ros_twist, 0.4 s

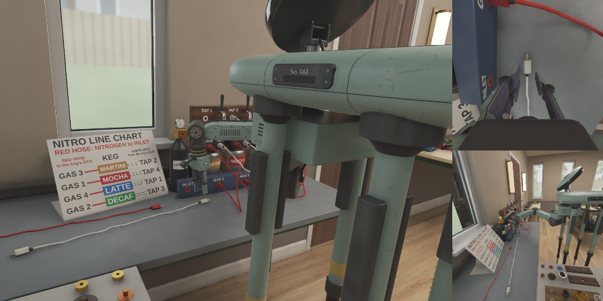R 677 3 812, 1 -13 -99, -99 -13 0, 29. Base. Camera -334 501 1271, 83 -50 -25, -50 -86 5

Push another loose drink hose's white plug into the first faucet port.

twist: {linear: {x: 0.000, y: 0.000, z: -0.022}, angular: {x: -0.01, y: 0.00, z: -0.02}}
gripper: {position: 0.029}
cmd_vel: {linear: {x: 0.000, y: 0.000}, angular: {z: 0.000}}
